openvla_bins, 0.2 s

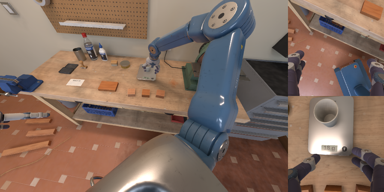R 52 -200 752, -7 31 95, 99 11 4, 66, tips 0 -42 146, 12 41 147, -12 41 147. L -465 91 373, -2 22 98, 97 -21 7, 126, tips 0 75 145, 12 -74 147, -12 -74 147. Camera 590, 1 -60 -80

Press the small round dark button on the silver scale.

131 129 101 126 128 128 255 128 114 128 128 143 128 128 143 128 128 128 128 128 128 128 255 128 128 128 128 128 128 128 128 128
